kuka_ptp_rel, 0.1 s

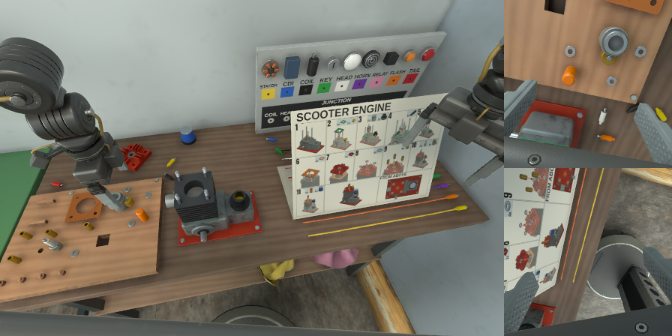R joints 140 46 -131 125 -70 25 -150, 428 -341 266, 0 0 -100, -76 -65 0, 110. L joints 115 51 -123 126 -70 5 85, 422 340 138, 0 0 -100, 97 22 0, 103. Torso joints 743. Base. Camera 125 4 607, 61 3 -79, 5 -100 0

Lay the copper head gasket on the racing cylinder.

R: PTP_REL {A1 0.07, A2 -0.03, A3 0.01, A4 -0.07, A5 -0.05, A6 0.11, A7 -0.05}
L: PTP_REL {A1 -0.30, A2 2.43, A3 -1.57, A4 -2.16, A5 0.43, A6 -0.75, A7 -4.58}
